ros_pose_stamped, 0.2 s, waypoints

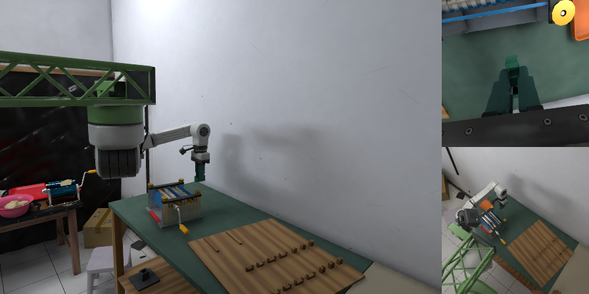R 831 207 157, 0 -1 -100, 20 98 -1, 14. Base. Camera -2 -701 569, 72 67 -21, 69 -73 4
pose: {position: {x: 0.8306, y: 0.2070, z: 0.1569}, orientation: {x: 0.102, y: 0.995, z: -0.004, w: 0.003}}
gripper: {position: 0.0138}
base: {forward: 0.0000, left: 0.0000, turn_left: 0.000}

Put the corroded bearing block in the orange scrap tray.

pose: {position: {x: 0.8276, y: 0.2590, z: 0.1702}, orientation: {x: 0.087, y: 0.996, z: -0.001, w: 0.000}}
gripper: {position: 0.0000}
